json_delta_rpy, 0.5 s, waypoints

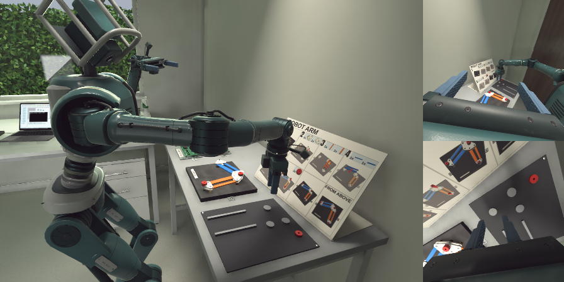R 579 -267 97, -1 0 -100, -30 -95 0, 37. L 305 278 453, 59 -81 -7, -81 -58 -12, 110. Base. Camera 170 -864 523, 28 89 -36, 96 -29 2

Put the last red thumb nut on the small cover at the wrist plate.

{"right": {"position": {"x": 10.2, "y": -70.9, "z": -2.3}, "rotation": {"roll": 0.2, "pitch": 0.0, "yaw": 34.0}}, "left": {"position": {"x": 0.1, "y": 0.0, "z": -0.1}}, "base": {"forward": 0.0, "left": -0.1, "turn_left": 0.0}}
